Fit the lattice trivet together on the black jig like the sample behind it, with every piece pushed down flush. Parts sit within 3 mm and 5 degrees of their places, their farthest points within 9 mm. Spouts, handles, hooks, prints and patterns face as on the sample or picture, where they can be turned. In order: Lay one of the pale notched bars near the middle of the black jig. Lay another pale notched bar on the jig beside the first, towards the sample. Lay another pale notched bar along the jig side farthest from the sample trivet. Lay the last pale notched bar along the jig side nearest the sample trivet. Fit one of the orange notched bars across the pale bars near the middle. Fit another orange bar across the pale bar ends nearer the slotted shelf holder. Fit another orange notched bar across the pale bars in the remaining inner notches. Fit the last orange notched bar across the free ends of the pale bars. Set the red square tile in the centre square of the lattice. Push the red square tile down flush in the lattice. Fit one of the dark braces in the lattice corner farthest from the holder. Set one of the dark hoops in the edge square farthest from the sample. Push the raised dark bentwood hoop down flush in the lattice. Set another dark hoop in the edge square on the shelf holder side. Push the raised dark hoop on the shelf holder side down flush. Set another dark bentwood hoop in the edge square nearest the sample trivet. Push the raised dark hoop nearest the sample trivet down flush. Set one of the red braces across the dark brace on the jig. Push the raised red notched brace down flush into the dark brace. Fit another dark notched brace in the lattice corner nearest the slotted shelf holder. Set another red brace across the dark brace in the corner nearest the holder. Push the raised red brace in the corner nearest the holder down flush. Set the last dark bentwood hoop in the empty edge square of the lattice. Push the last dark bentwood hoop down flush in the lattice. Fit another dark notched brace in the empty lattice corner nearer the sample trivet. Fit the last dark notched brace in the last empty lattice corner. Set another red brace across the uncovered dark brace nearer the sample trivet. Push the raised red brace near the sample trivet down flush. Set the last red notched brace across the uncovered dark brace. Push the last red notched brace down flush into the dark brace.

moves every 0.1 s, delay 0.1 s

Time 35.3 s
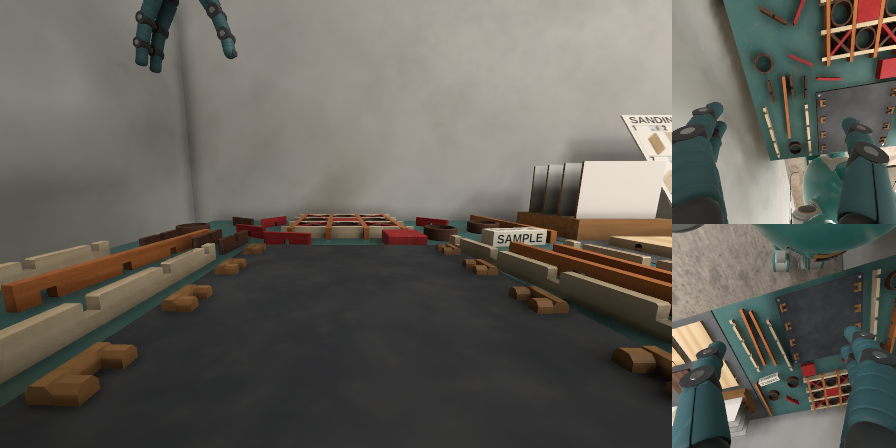C509 R533446272500600500402500521126t500425646i512574647m488574647e602415260 L440448352500600501598500479126t500575645i512426647m488426647e480418295 E513509

hold
R500498500e499501504 L500498500e501503503
R500493499e498501510 L500492499e503508510
R500486499e496498513 L500485499501500500500e502505511
R500480499501500500500e495493511 L500479500e498493506
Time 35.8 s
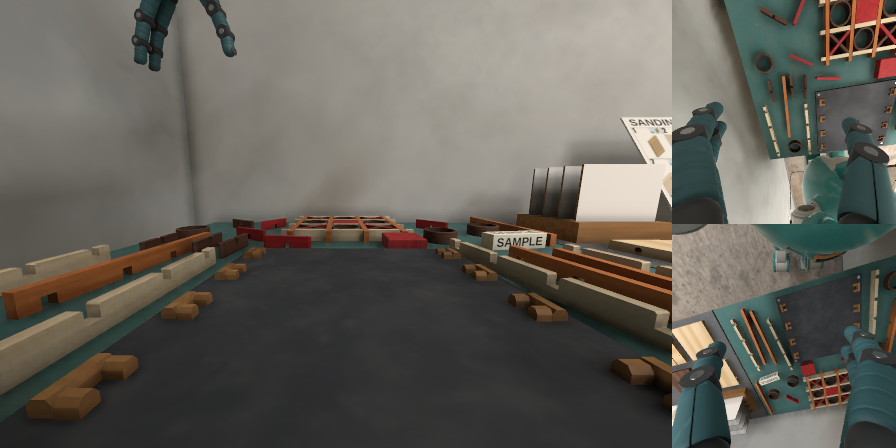C509 R533445271500600501402500521126t500425646i512574647m488574647e601418263 L440447351500600501598500479126t500575645i512426647m488426647e481423298 E513509

R499475499e493488510 L500473499e494482501
R499474499e494485506 L499473498e494477498
R500478499e496484502 L499478499e496478497
R500480499501500499500e498483500 L500480500501500499500e497480497
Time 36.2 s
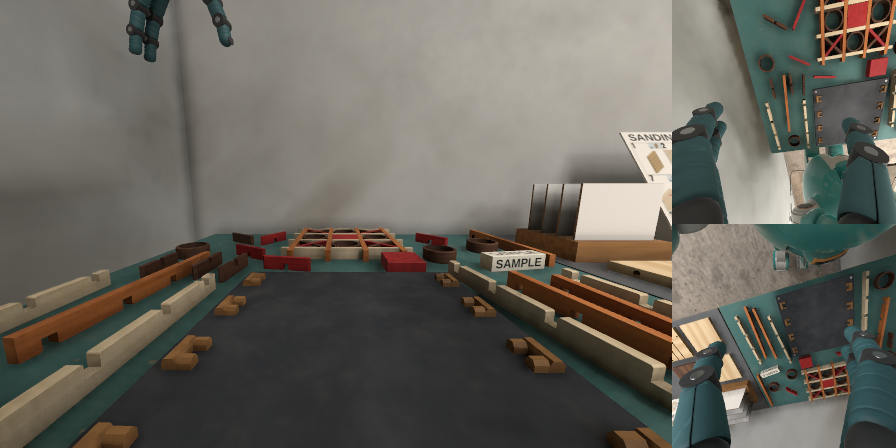C509 R532444270500600501402500521126t500425646i512574647m488574647e598421264 L439445350500600501598500479126t500575645i512426647m488426647e478423296 E513509

R500478499e497482499 L500477499e496478496
R500479499e498482498 L500478498e496478495
R500480499e499483497 L500480499e496479496
R500479499e499480495 L500478500e494478495
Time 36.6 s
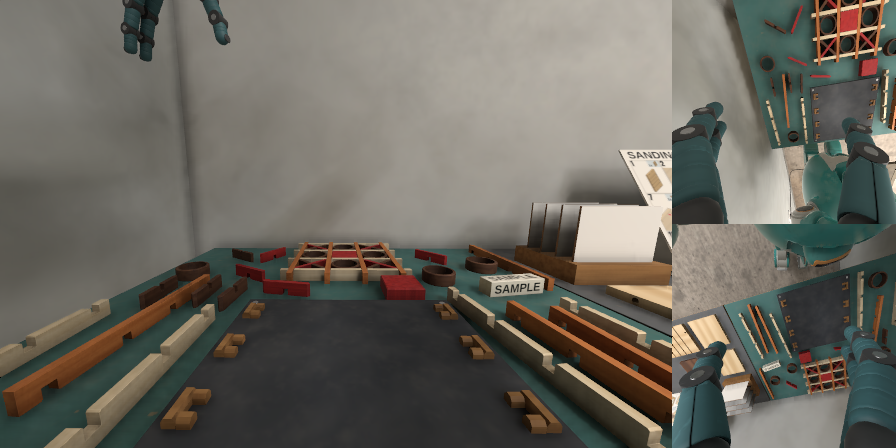C509 R532445268501600502402500521126t500425646i512574647m488574647e597424262 L439446348501600503598500479126t500575645i512426647m488426647e476424293 E513509

R500477499e499478491 L500476500e492476494
R500478500e499478489 L499478499e491478493
R500483500e500481490 L500483500e492482494
R500485501e499484489 L500487501e490485495
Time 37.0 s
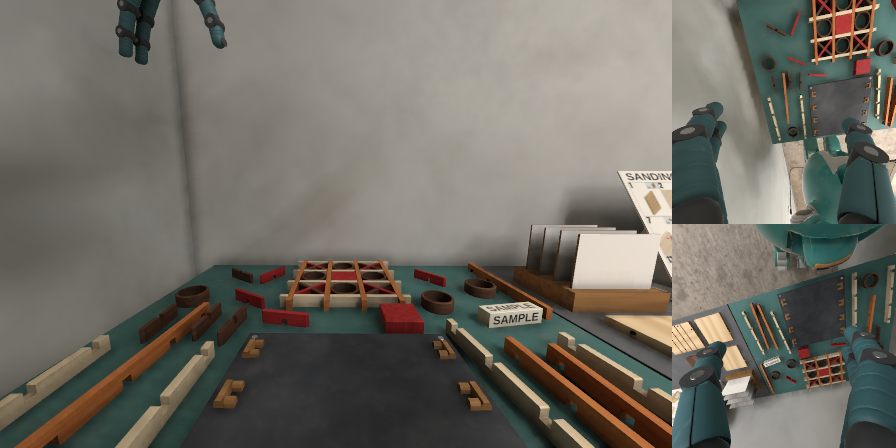C509 R531448266501600502402500521126t500425646i512574647m488574647e596427257 L439448346501600503598500479126t500575645i512426647m488426647e472427289 E513509

R501487503e499485488 L500490503499500500500e487486494
R501494504499500501500e501490487 L501498504e486490495
R501500505498500501500 L501504505499500501500e492497498
L501505503
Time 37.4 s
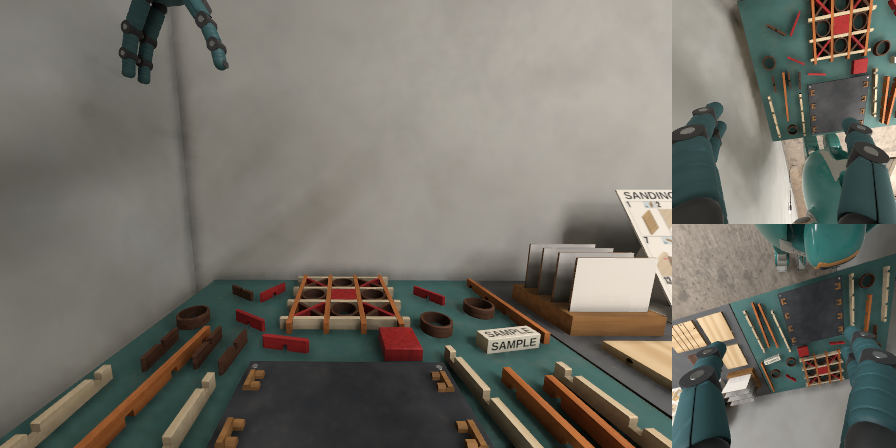C509 R531454267500600501402500521126t500425646i512574647m488574647e596432251 L438455347500600502598500479126t500575645i512426647m488426647e466432285 E513509

L501507503499500500500
hold
R499497497 L499494497
E500503
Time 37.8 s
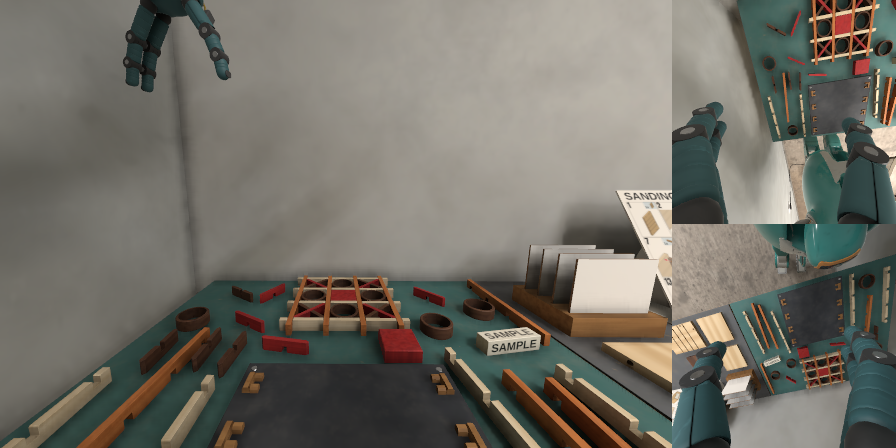C509 R532454267500600500402500521126t500425646i512574647m488574647e596433252 L439457347500600501598500479126t500575645i512426647m488426647e467433287 E513509

E497521
E493548
E489572
E488578
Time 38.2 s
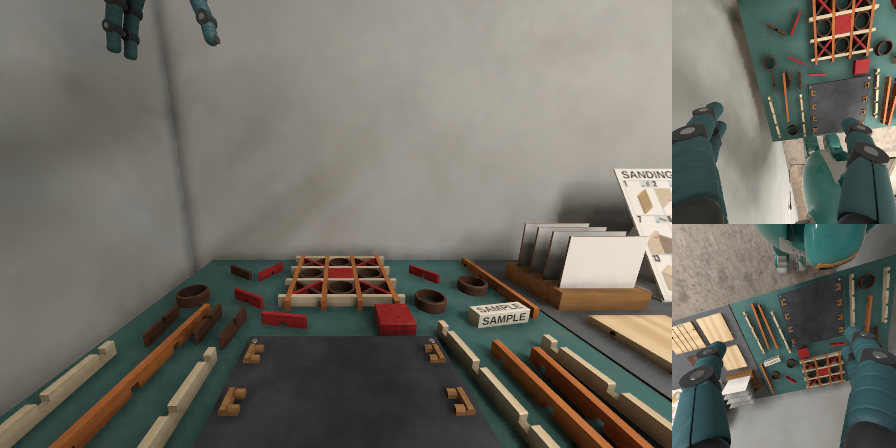C518 R531451268500600500402500518126t500425646i512574647m488574647e595429254 L436453346500600501598500481126t500575645i512426647m488426647e465429285 E512518

E491561
hold
hold
hold
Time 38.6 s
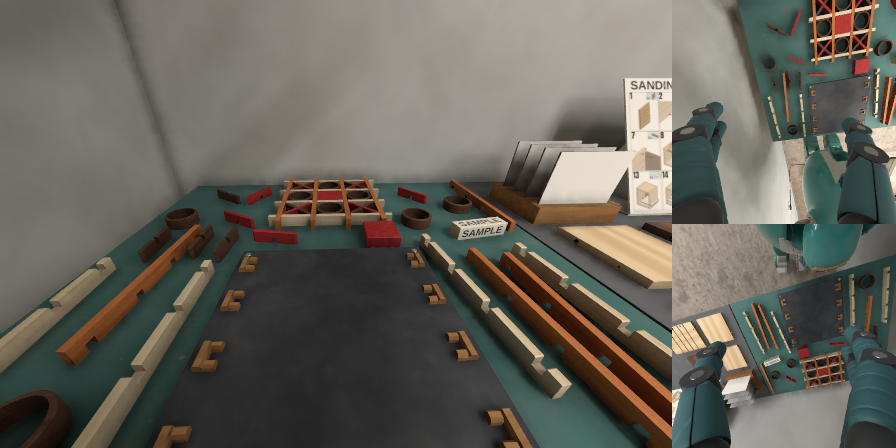C530 R529447270500600500401500515126t500425646i512574647m488574647e594425258 L432448344500600501599500484126t500575645i512426647m488426647e464425285 E510530

hold
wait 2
R501499500
R508500503e506498494
R517500506e513499489
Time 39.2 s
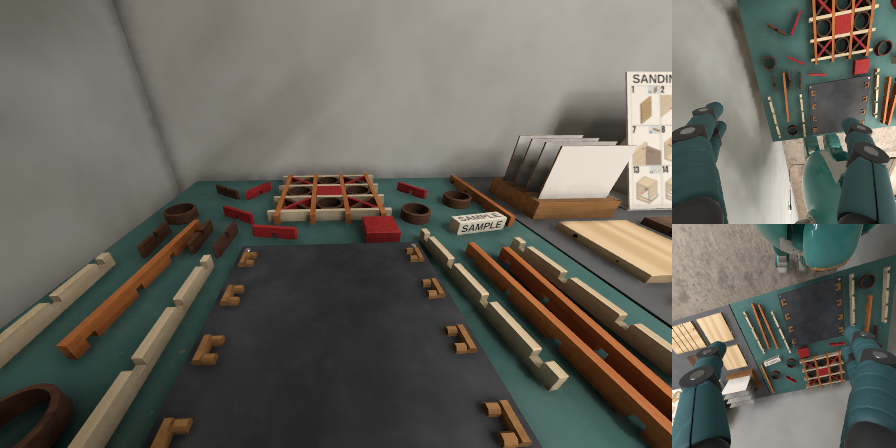C530 R531446270500600500401500515126t500425646i512574647m488574647e596424257 L432448344500600501599500485126t500575645i512426647m488426647e464424285 E510530

R527500509e519500484
R532501510e522500480
R525506508e518498481
R514509505e512498486
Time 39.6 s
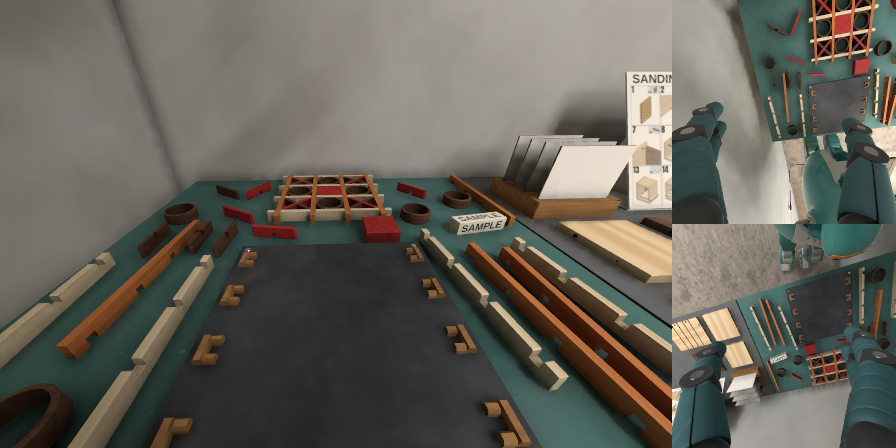C530 R542447274500600500401500515126t500425646i512574647m488574647e604424249 L432448344500600501599500485126t500575645i512426647m488426647e463424285 E510530

R506507502e506500493
hold
hold
hold
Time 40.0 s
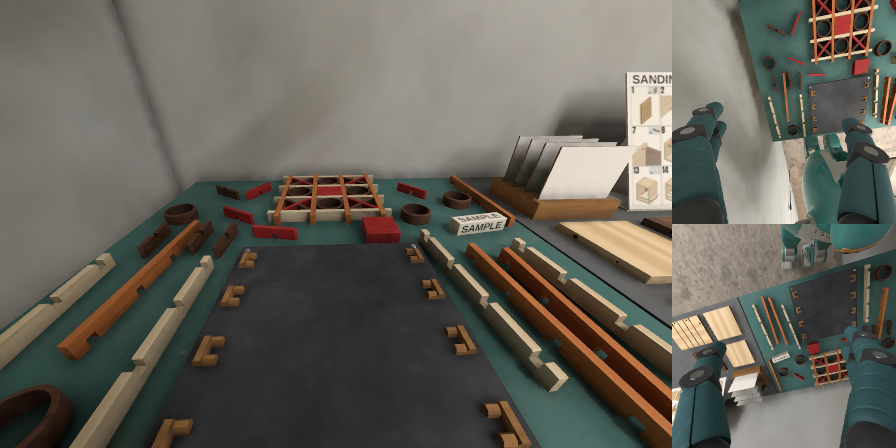C530 R544450275500600500401500515126t500425646i512574647m488574647e606425247 L432448344500600501599500485126t500575645i512426647m488426647e463425285 E510530

hold
B500498502
B501494506
B501489510
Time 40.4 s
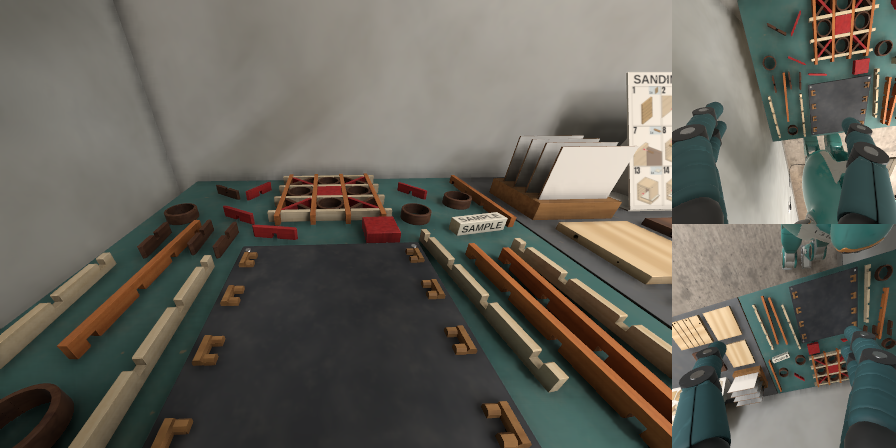C530 R544450275500600500401500515126t500425646i512574647m488574647e606424247 L432448344500600501599500485126t500575645i512426647m488426647e464424285 E510530

B502485514
B503481518
B503477521
B503474524
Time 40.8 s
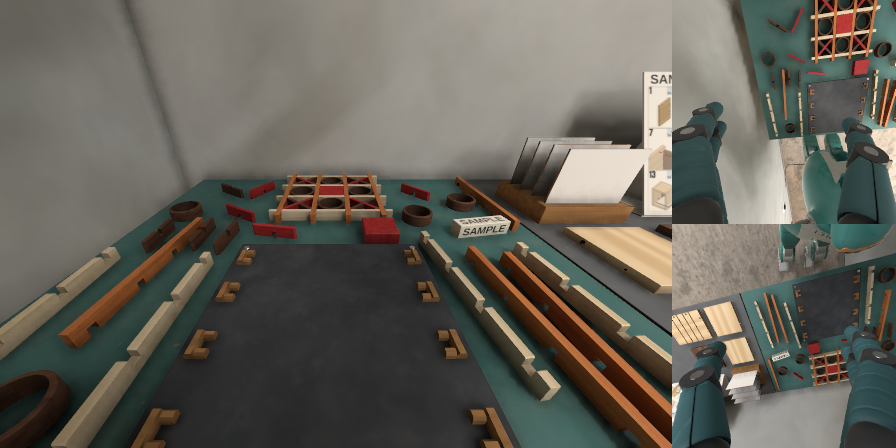C530 R544450275500600500401500515126t500425646i512574647m488574647e606424247 L432448344500600501599500485126t500575645i512426647m488426647e464424285 E510530

B504472527
B505469530
B505466532
B505464533
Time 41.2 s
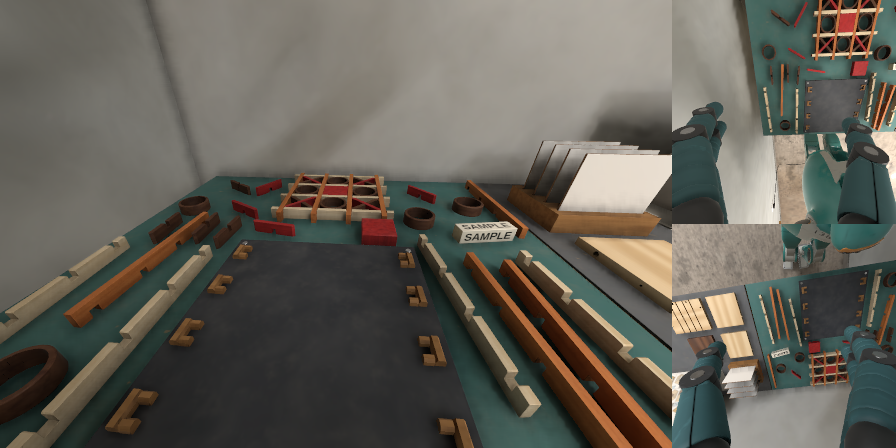C530 R544450275500600500401500515126t500425646i512574647m488574647e606424247 L432448344500600501599500485126t500575645i512426647m488426647e464424285 E510530

B505464534
B505463535
B506463536
B506463535
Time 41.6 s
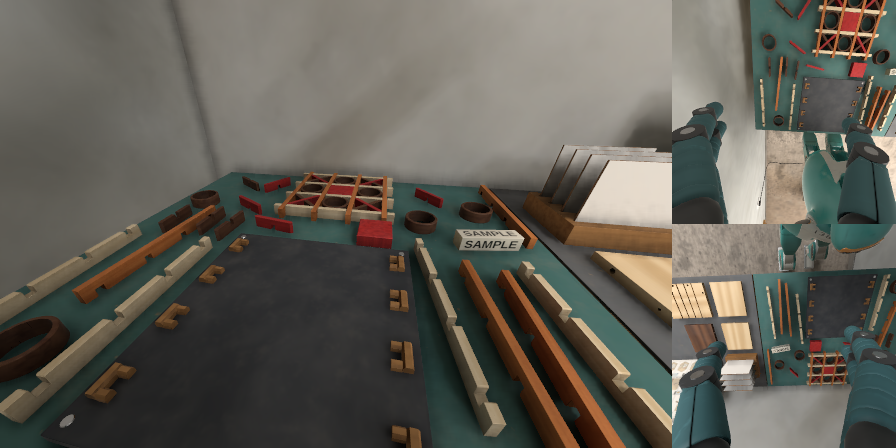C530 R544450275500600500401500515126t500425646i512574647m488574647e606424248 L432448344500600501599500485126t500575645i512426647m488426647e463424285 E510530

B505464534
B505466533
B505467531
B504470528
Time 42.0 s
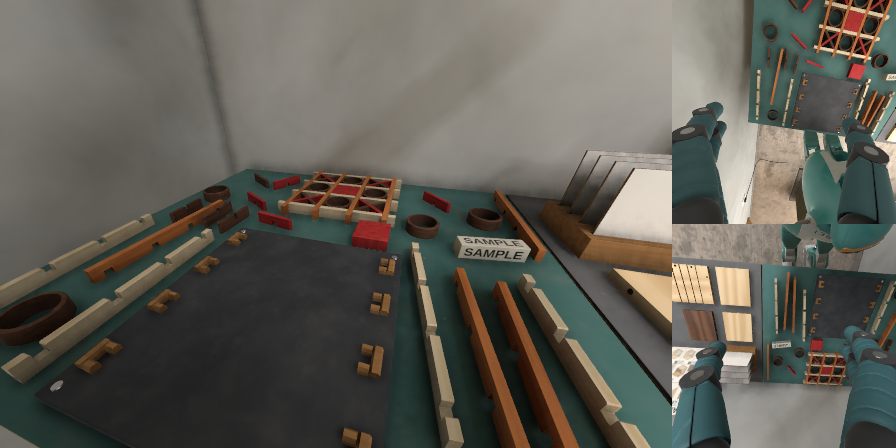C530 R544450275500600500401500515126t500425646i512574647m488574647e606424247 L432448344500600501599500485126t500575645i512426647m488426647e463424285 E510530

B504473526
B503476523
B503479520
B502482517
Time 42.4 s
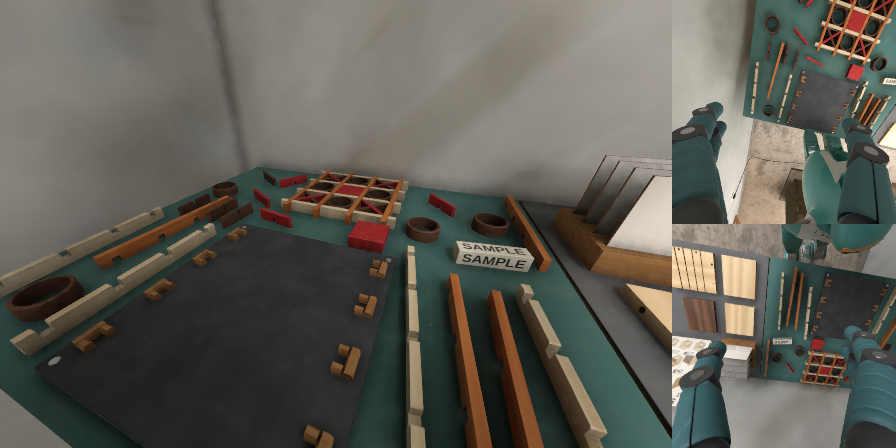C530 R544450275500600500401500515126t500425646i512574647m488574647e606424247 L432448344500600501599500485126t500575645i512426647m488426647e463424285 E510530

B502486513
B501491508
B501496504
hold
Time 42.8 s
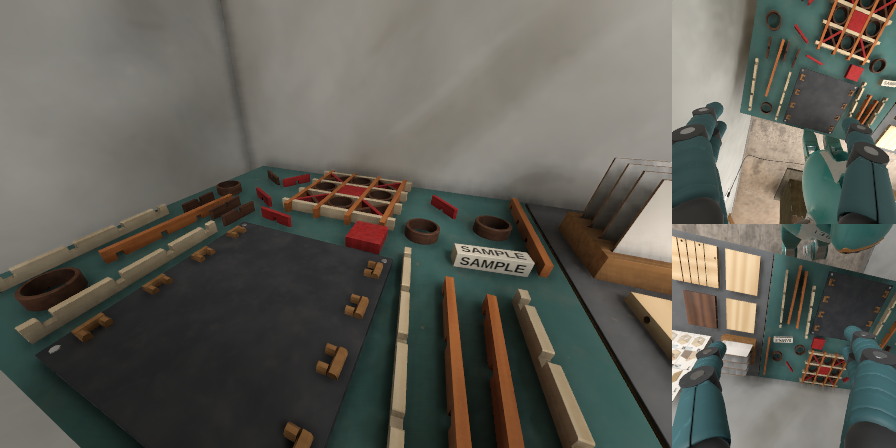C530 R544450275500600500401500515126t500425646i512574647m488574647e605424247 L432448344500600501599500485126t500575645i512426647m488426647e463424285 E510530

hold
hold
hold
hold
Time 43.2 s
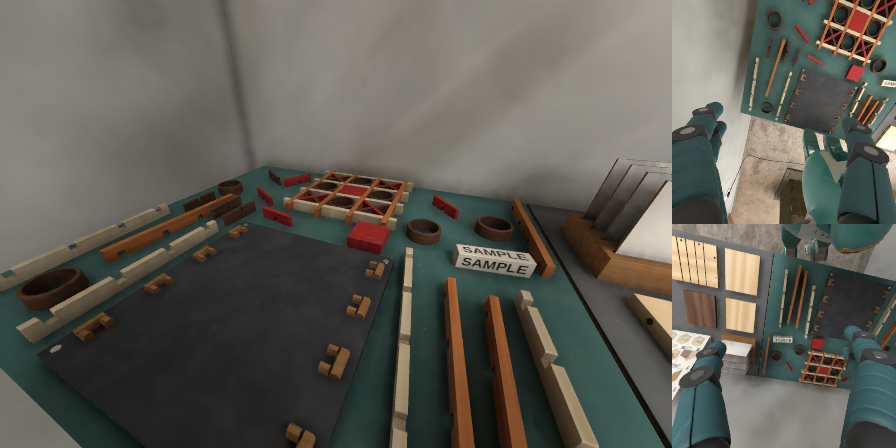C530 R544450275500600500401500515126t500425646i512574647m488574647e606424247 L432448344500600501599500485126t500575645i512426647m488426647e463424285 E510530

L499500500
L497502500500499501500
L495503500499497502500
L493505501499495503500
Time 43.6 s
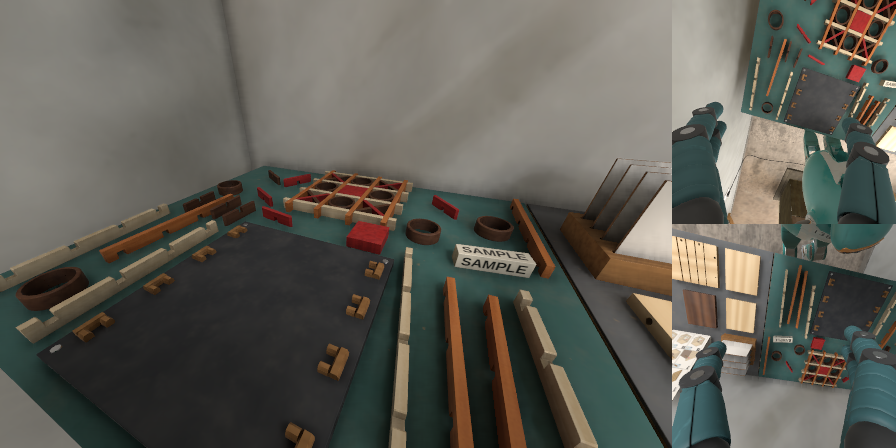C530 R544450275500600500401500515126t500425646i512574647m488574647e606424247 L431449344499600500599501487126t500575645i512426647m488426647e463425285 E510530

L490506501499494504500
L488508500499493505500
L486508500499492506500e501513506
L484509500499490508500e501516508
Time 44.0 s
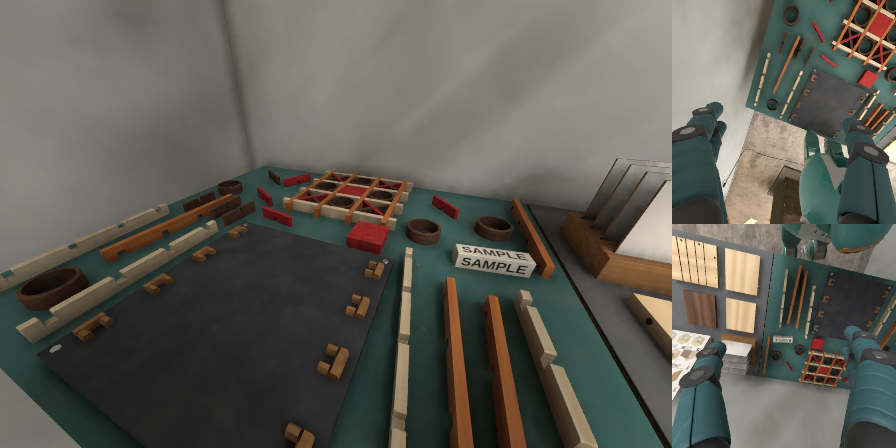C530 R544450275500600500401500515126t500425646i512574647m488574647e606424247 L426452344491600498600509497126t500575645i512426647m488426647e463429287 E510530

L482511499498489509500e500516508
L480511498499488510500e500517508
L478510498499487511500e500519508
L478510498499486513500e499521509
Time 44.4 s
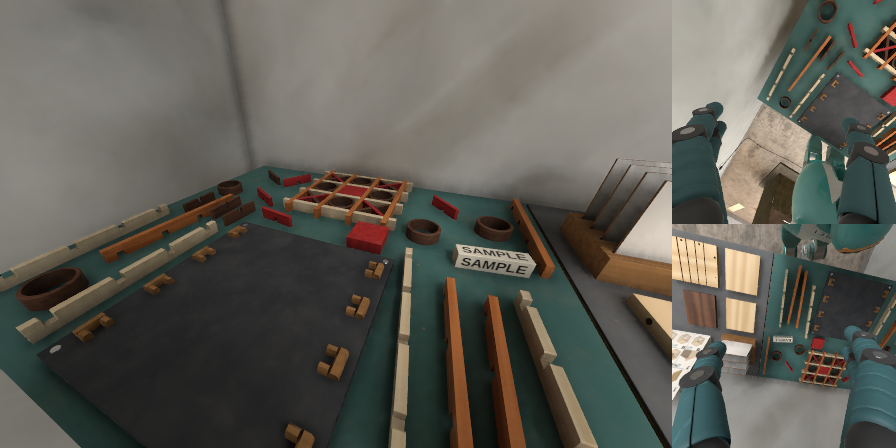C530 R544449275500600501401500515126t500425646i512574647m488574647e606424247 L417456343478597494596523515126t500575645i512426647m488426647e463436291 E510530

L477512497499486514500e500525509
L477508496500486515500e500524507
L478509495500485517500e499528508
L479507494501485519500e499530507
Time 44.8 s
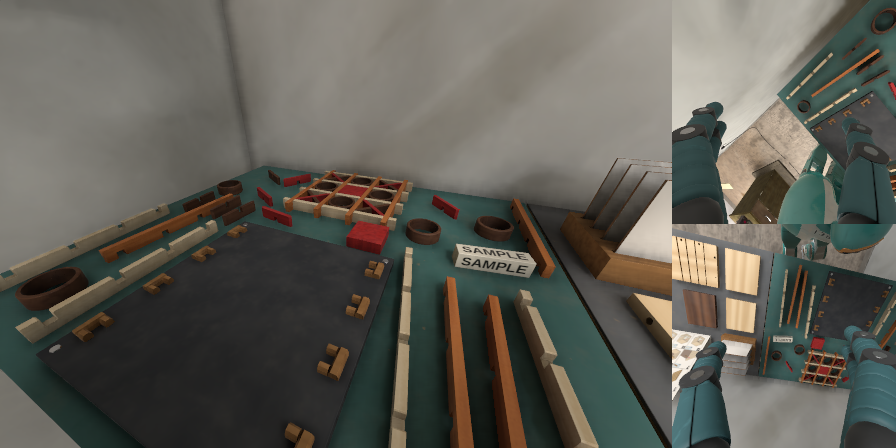C530 R544449275500600500401500515126t500425646i512574647m488574647e606424247 L406461341458590485582544535126t500575645i512426647m488426647e463448295 E510530

L480505495502485519500e499531506
L482505495502486521500e498534506
L485506495502487522500e498538504
L488501495504488523500e498536501
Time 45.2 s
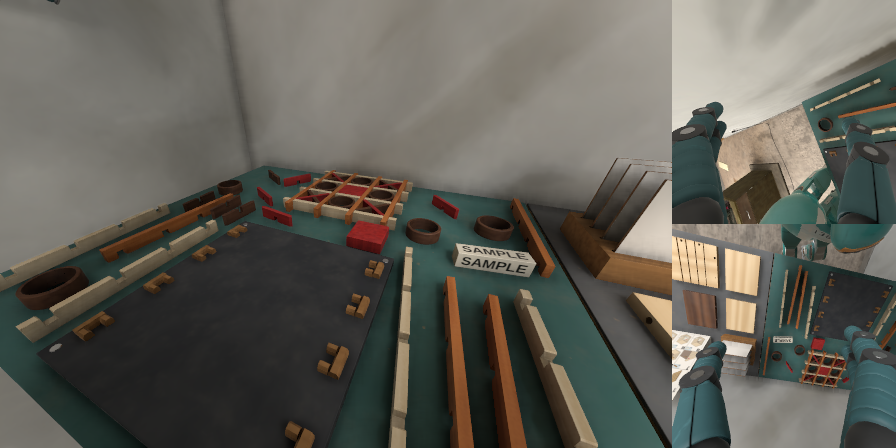C530 R544449275500600500401500515126t500425646i512574647m488574647e606424247 L398462339436573476555565552126t500575645i512426647m488426647e462462297 E510530

L492502495505489525500e498539500
L497502496505491526500e498542498
L501501498506493526500e497542496
L506503500506495527500e496543494
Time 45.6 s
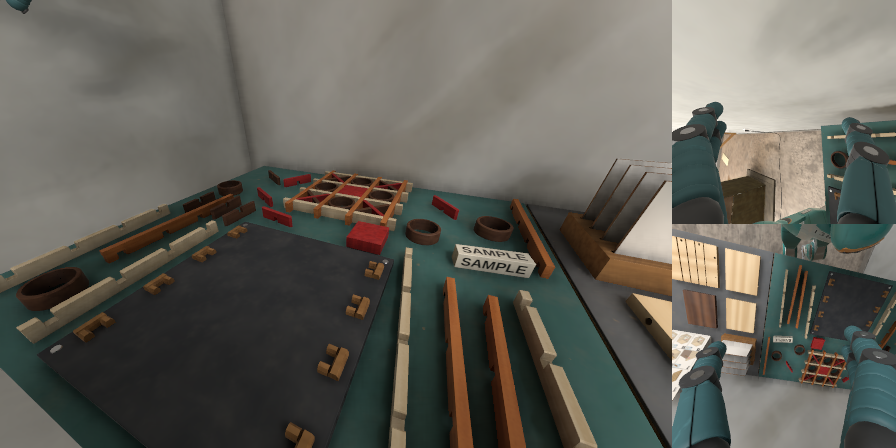C530 R544450275500600500401500515126t500425646i512574647m488574647e606424247 L395462337416547471519575564126t500575645i512426647m488426647e461480296 E510530

L510503501507498526500e495543492
L513498503509502524500e493537491
L514489505511506519500e490526494
L512474509512510513500e486511500
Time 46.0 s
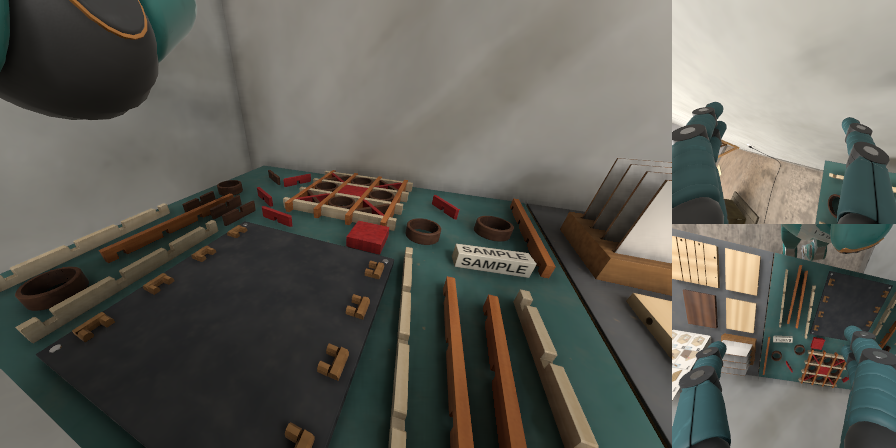C530 R544449275500600501401500515126t500425646i512574647m488574647e606424247 L401460339404518477495567574126t500575645i512426647m488426647e458496293 E510530

L510458513513514508500e482496506
L511445514513518506500e479485510
L514438514511521507500e477479511
L521437513508523509500e476477510
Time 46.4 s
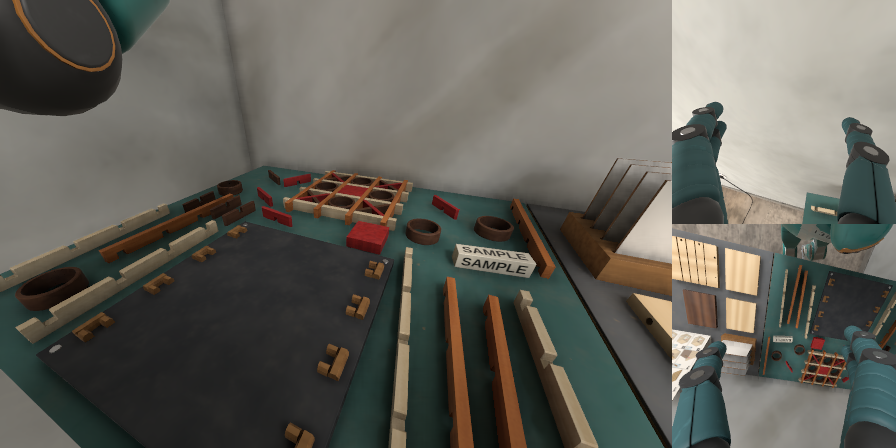C530 R544450275500600500401500515126t500425646i512574647m488574647e606424247 L406437345400508505508552585126t500575645i512426647m488426647e449491296 E510530

L528438512505524512500e475476509
L535443511502524515500e475476508
L540451510498523518500e474477506
L545459509495522521500e473476504
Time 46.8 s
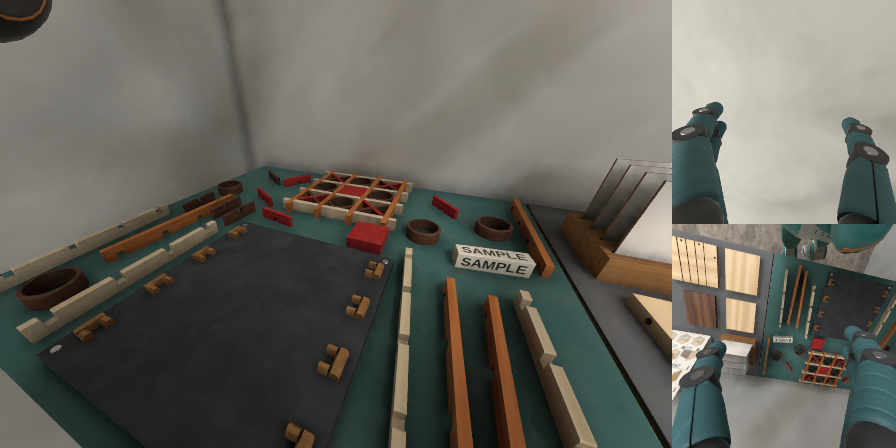C530 R544450275500600500401500515126t500425646i512574647m488574647e606425247 L421412351409486539526554580126t500575645i512426647m488426647e439480300 E510530

L548468509493521523500e472476502
L550481509489519524500e472476501
L549494510486516526500e472476499
L545507512483514527500e471477497
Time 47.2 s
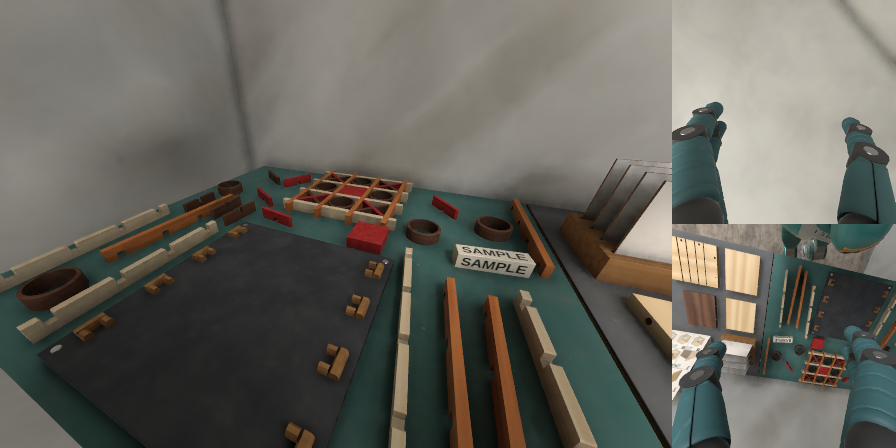C530 R544450275500600500401500515126t500425646i512574647m488574647e606425247 L443402356433466565522575562126t500575645i512426647m488426647e427469300 E510530

L538518514480512527500e471476495
L527526514478509525500e471475493
L512524513477506521500e473472491
L498518511478503515500e476470489
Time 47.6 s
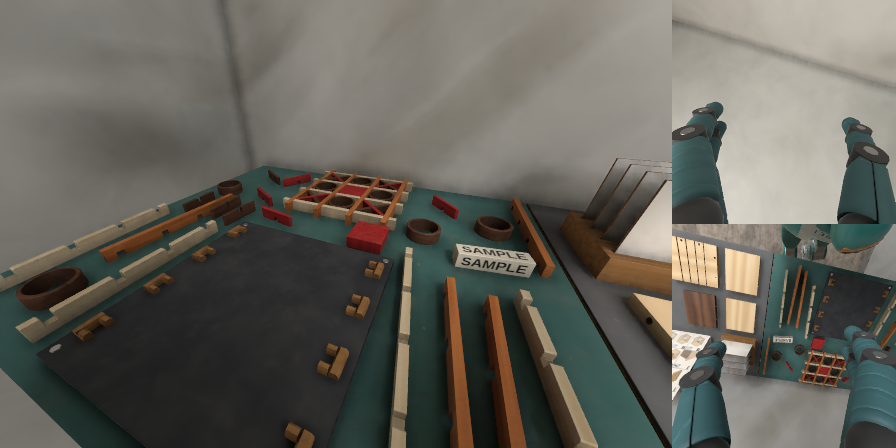C530 R544449275500600500401500515126t500425646i512574647m488574647e606424247 L455412362455470584497595532126t500575645i512426647m488426647e415458297 E510530

L489511508479501510500e479468488
L483505505479500507500e480467486
L478504502479500505500e481469484
L475503498480499502500e481471482
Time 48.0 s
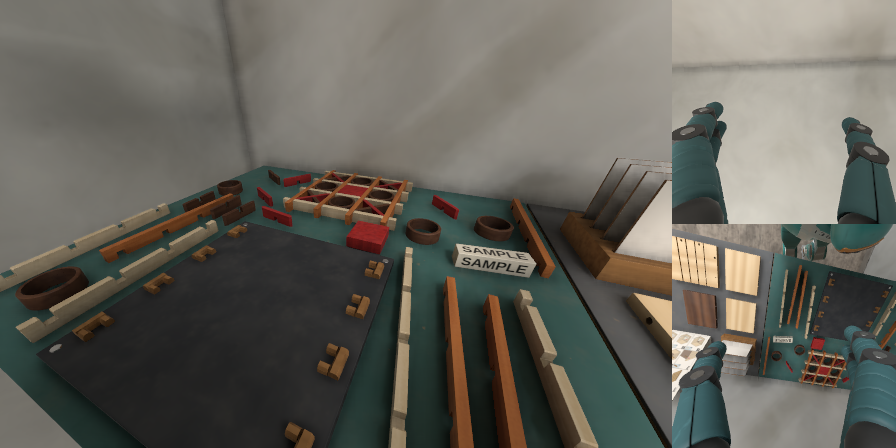C530 R544450275500600500401500515126t500425646i512574647m488574647e606424247 L448416365457492590485599502126t500575645i512426647m488426647e406444291 E510530

L474504494481499501500e482473482
L474507492481499500500e482476481
L474508489481499499500e482479480
L475508486481500498500e483480479
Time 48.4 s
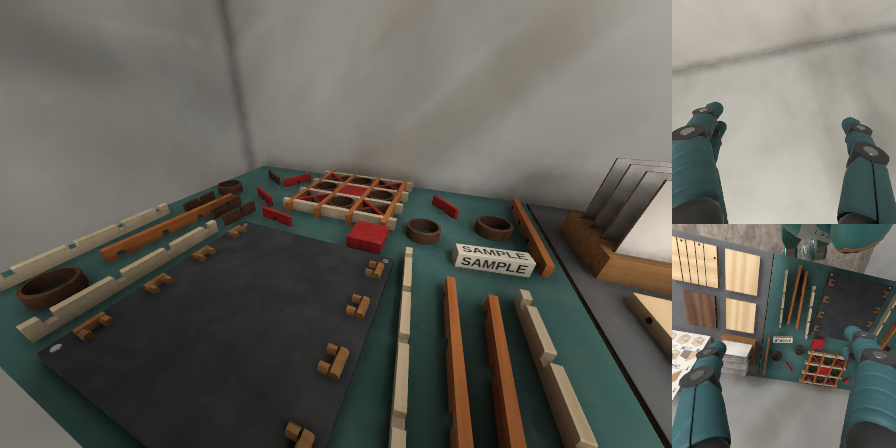C530 R544449275500600500401500515126t500425646i512574647m488574647e606424247 L436419361456517588485595474126t500575645i512426647m488426647e398434282 E510530

L478518487480501498500e484487482
L482525488478503498500e485491484
L486535490476505500500e487495487
L489545492475507502500e488500490
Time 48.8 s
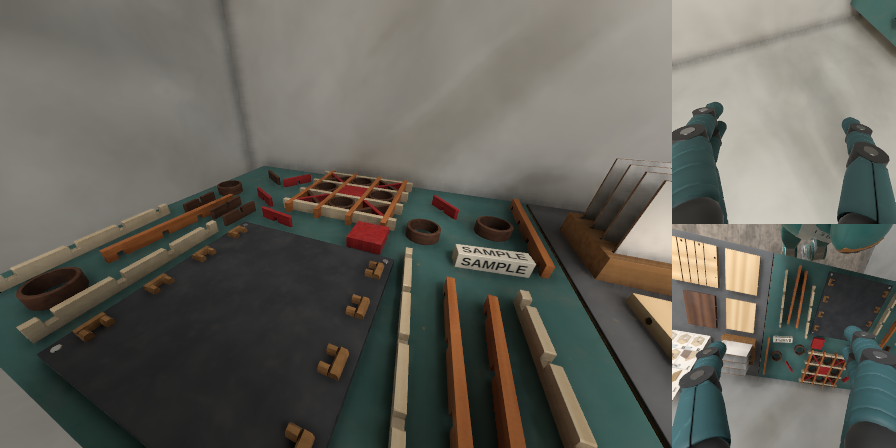C530 R544449275500600500401500515126t500425646i512574647m488574647e606424248 L428431356460546579485582445126t500575645i512426647m488426647e391429275 E510530

L493552492474509502500e491503494
L496556490473511502500e492505496
L498561488472512502500e493509499
L499559486474512501500e493509499
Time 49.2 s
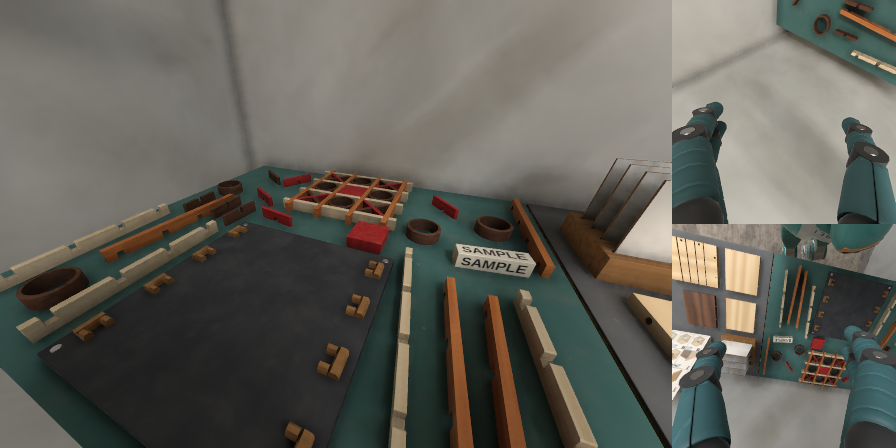C530 R544450275500600500401500515126t500425646i512574647m488574647e606425247 L427457351469573560472554420126t500575645i512426647m488426647e387432273 E510530

L500555484476512499500e494508499
L500553482476512498500e494510500
L500545481479511497500e495507499
L500540481481510496500e495507499
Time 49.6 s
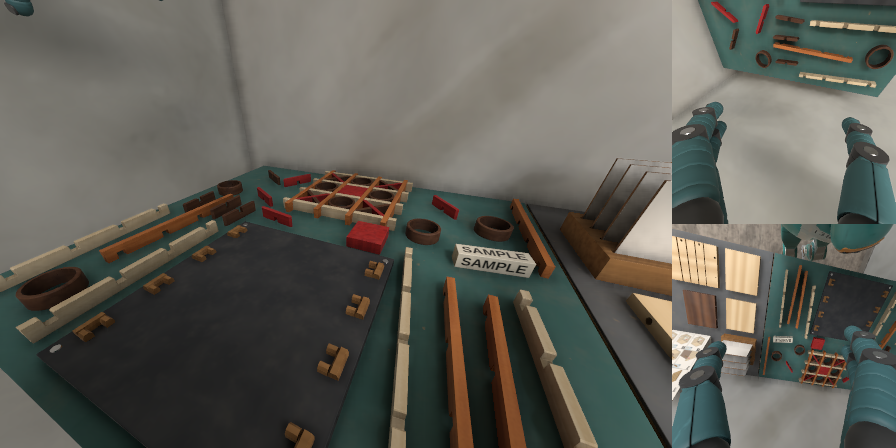C530 R544450275500600501401500515126t500425646i512574647m488574647e606424247 L427480343480591536457525413126t500575645i512426647m488426647e384436272 E510530

L501536481483509495500e495509500
L502531482485507495500e495508499
L502526483487506495500e496504498
L501523484488506495500e497504499
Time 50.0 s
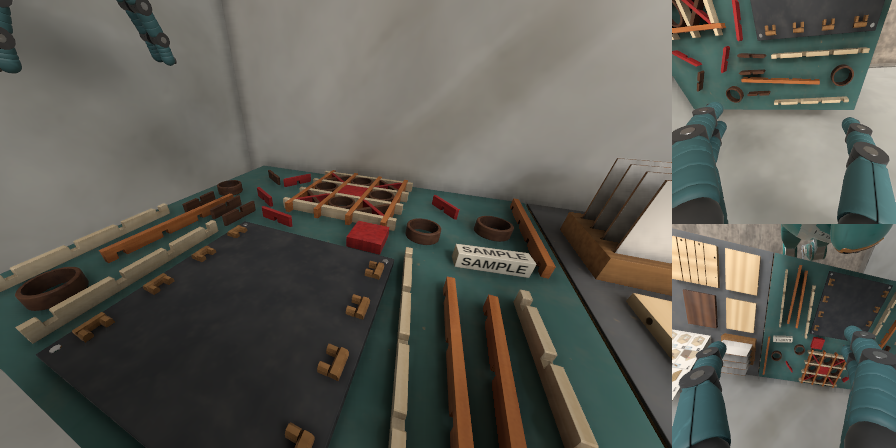C530 R544449275500600501401500515126t500425646i512574647m488574647e606424247 L428494335490598516448509415126t500575645i512426647m488426647e382439272 E510530

L501519486490505495500e497504499
L502514488492504495500
L502513490493503496500
L501510492495502497500
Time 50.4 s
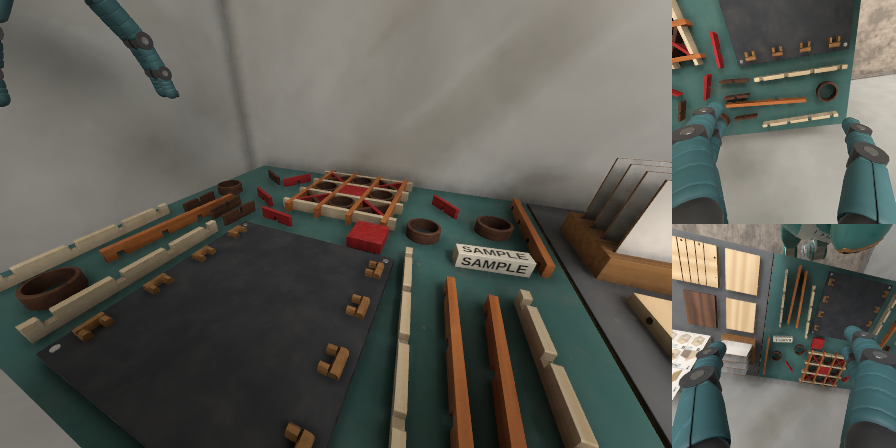C530 R544449275500600500401500515126t500425646i512574647m488574647e606424247 L429501329498600504443502418126t500575645i512426647m488426647e381440271 E510530

L500506494497502498500
L500504496498501499500
hold
L500500500499500500500
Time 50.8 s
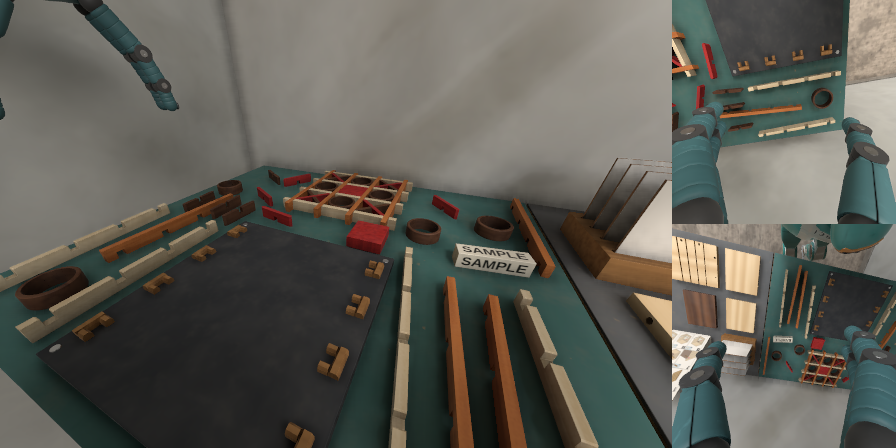C530 R544449275500600500401500515126t500425646i512574647m488574647e606424247 L429503327500600500442500419126t500575645i512426647m488426647e380441271 E510530

hold
hold
L500503499500497500500t500496500i500504500m500504500
L500505499500493500500t500488500i500512500m500512500
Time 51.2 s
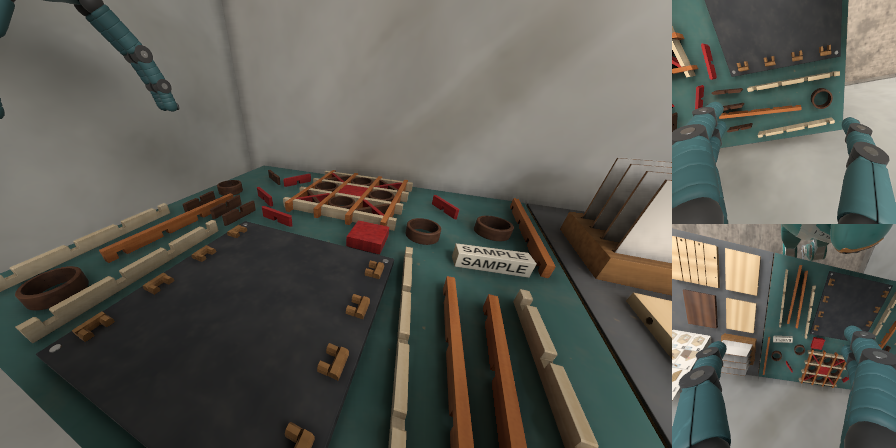C530 R544449275500600500401500515126t500425646i512574647m488574647e606424247 L429503327500600500443500418126t500574646i512427647m488427647e380441271 E510530

L500508499501490500500t500488500i500512500m500512500
L500511498501487500500t500490500i500511500m500511500
L500514497500483501500t500493500i500511500m500511500
L500516497500480501500t500494500i500511500m500511500e500500500
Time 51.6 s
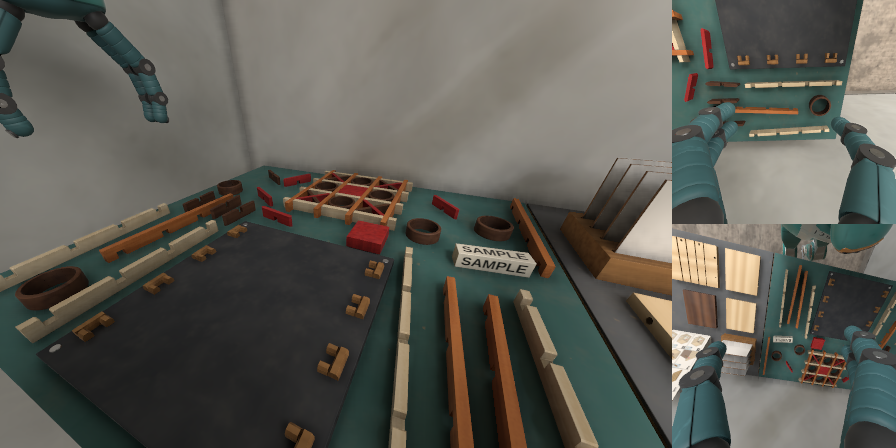C530 R544449275500600500401500515126t500425646i512574647m488574647e606424248 L429508326499600500461500408102t500561646i512442647m488442647e380443271 E510530

L500517497501479500500t500494500i500511500m500511500
L499516497501479500500t500494500i500511500m500511500
L499517496500478501500t500493500i500511500m500511500
L500517497501478501500t500492500i500511500m500511500
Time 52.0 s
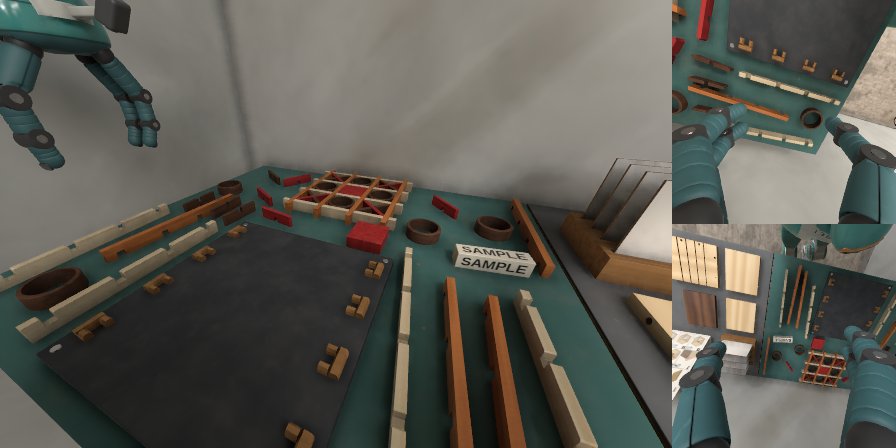C530 R544450275500600500401500515126t500425646i512574647m488574647e606424247 L429516325499600501493501400082t500554646i512455647m488455647e380444271 E510530

L500517497501479501500t500491500i500512500m500512500
L500517497501479500500t500491500i500512500m500512500
L500517497501478500500t500491500i500512500m500512500
L499517497500478501500t500492500i500512500m500512500
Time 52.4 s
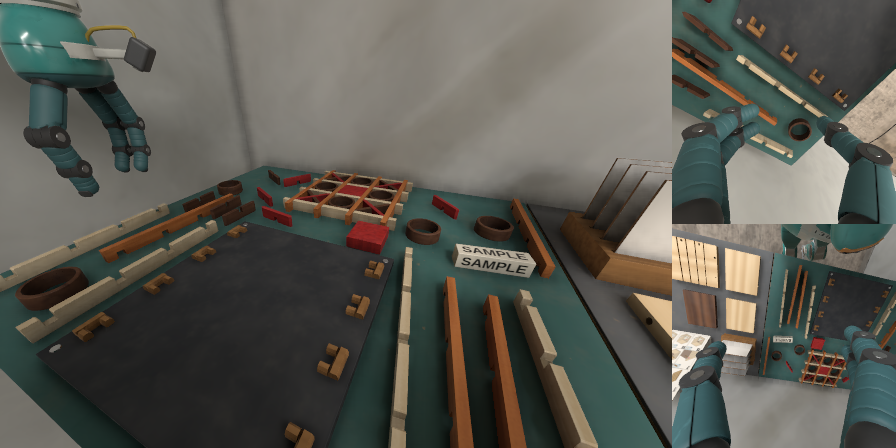C530 R544449275500600500401500515126t500425646i512574647m488574647e606424247 L429523324498600502525502403058t500543646i512468647m488468647e379446272 E510530

L499516496500478501500t500489500i500513500m500513500
L500517497501479500500t500488500i500506500m500506500e502501502
L500517497501479500500t500488500i500506500m500506500
L500516497501478501500t500487499
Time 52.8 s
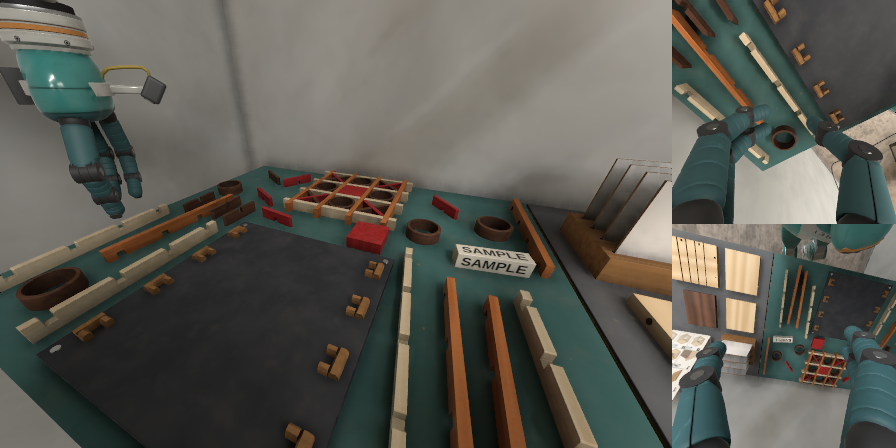C530 R544450275500600501401500515126t500425646i512574647m488574647e606424247 L429531322497600501555503417035t500530646i512478647m488478647e380447273 E510530

L500518496500478501500t500496499i500504499m500504499
L500517497500478501500t500486495i500512496m500512496
L499517497501479501500t500497500i500502500m500502500
L500516498501480501500t500490497i500507498m500507498
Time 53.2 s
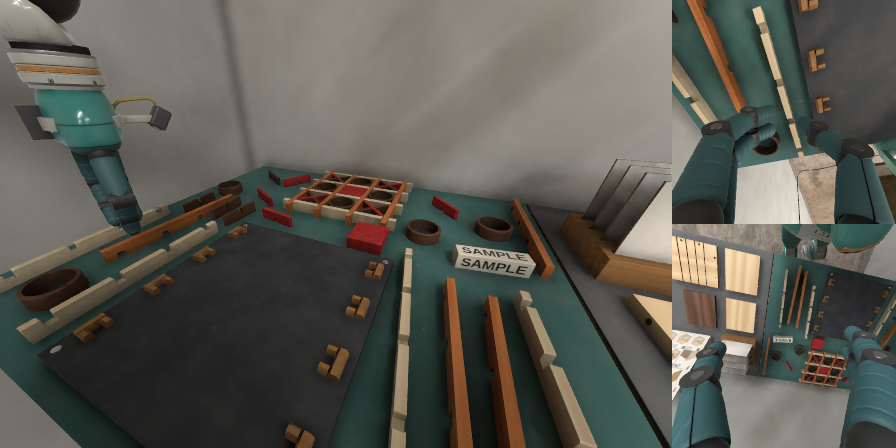C530 R544450275500600500401500515126t500425646i512574647m488574647e606425247 L429539321495600500579504439015t500518643i512487645m488487645e381450275 E510530

L500514498500482500500t500502502i500495502m500495502
L500512498500485500500t500501501i500496501m500496501
L500510499501490500500
L500508499501494500500t500501501
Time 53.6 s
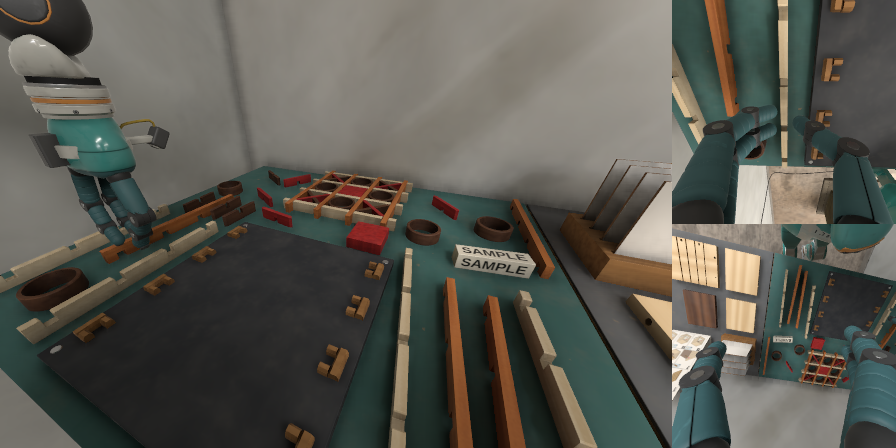C530 R544450275500600500401500515126t500425646i512574647m488574647e606425247 L429544320495600500591504459019t500519645i512483646m488483646e381453276 E510530

L500504500500497500500
hold
L500500500
hold
L500500500
hold
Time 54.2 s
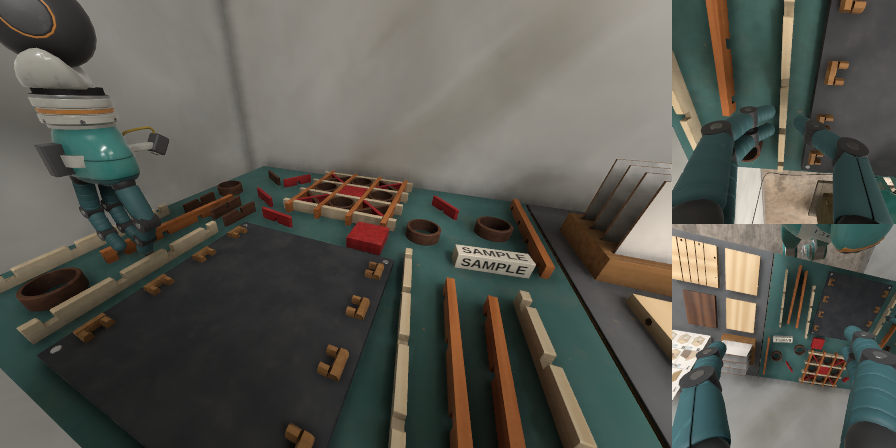C530 R544450275500600500401500515126t500425646i512574647m488574647e606425247 L429545320495600500592504461020t500519645i512482647m488482647e382453277 E510530

L500501500
L499504500501500500500
L499509501
L499514501501500500500
L499517500501500499500e503504504
